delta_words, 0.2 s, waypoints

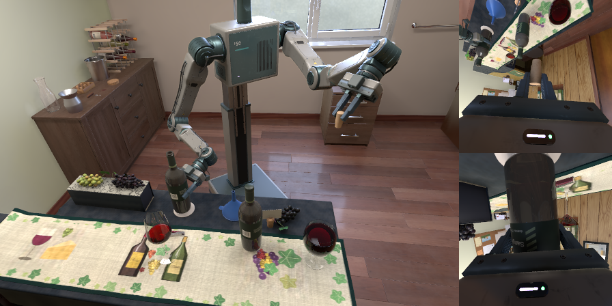R -277 797 844, -62 31 -72, 76 1 -65, 83. L 306 410 730, -60 71 -38, 54 0 -84, 21. Camera 923, -4 59 81, 100 7 0

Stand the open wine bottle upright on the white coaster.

R right 1 down 12 away 2 tipaway 0 close 10 L up 1 away 1 tipaway 0 close 21
